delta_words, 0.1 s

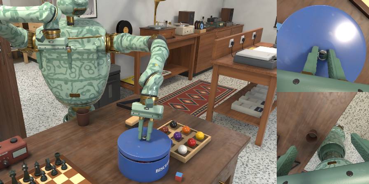R -343 296 983, 0 100 0, -100 0 -5, 110. L 33 494 764, -10 94 -33, -96 0 27, 20. Camera 623, 1 38 92, 100 -2 0

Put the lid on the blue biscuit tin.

R right 0 L left 1 down 8 near 1 tipaway 0 close 20
